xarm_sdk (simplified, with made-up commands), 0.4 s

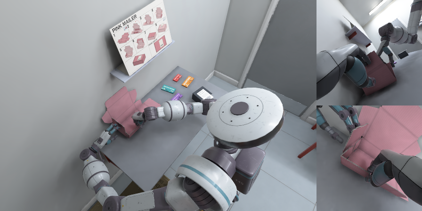R 647 -5 902, -2 2 -100, 100 4 -2, 0, tips 22 47 152, 30 65 154, 7 65 153. L 717 159 945, 7 -85 -52, -4 52 -85, 57, tips 22 -19 153, 30 -96 155, 6 -97 155. Base. Camera -16 449 2212, 41 -42 -81, -76 -65 -5
right.set_servo_cartesian([647.3, -4.6, 902.4, -178.9, -0.9, 92.1])
right.set_gripper_position(0)
right.move_thumb(22.4, 46.9, 152.5)
right.move_index(30.3, 64.8, 154.1)
right.move_middle(6.7, 64.7, 153.1)
left.set_servo_cartesian([717.1, 158.6, 944.9, -121.5, 0.1, -175.6])
left.set_gripper_position(410)
left.move_thumb(21.6, -19.0, 153.0)
left.move_index(30.1, -96.1, 154.5)
left.move_middle(6.0, -97.3, 154.7)
base.move(0.0, 0.0, 0.0)

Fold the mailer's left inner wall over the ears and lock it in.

right.set_servo_cartesian([660.2, -4.3, 902.1, -179.1, -1.1, 92.0])
right.move_thumb(23.4, 77.1, 138.5)
right.move_index(29.0, 47.8, 146.4)
right.move_middle(6.9, 60.6, 151.6)
left.set_servo_cartesian([729.1, 157.6, 945.1, -120.8, 0.0, -174.7])
left.set_gripper_position(406)
left.move_thumb(21.8, -18.7, 153.0)
left.move_index(30.4, -96.5, 154.6)
left.move_middle(6.0, -96.6, 154.7)
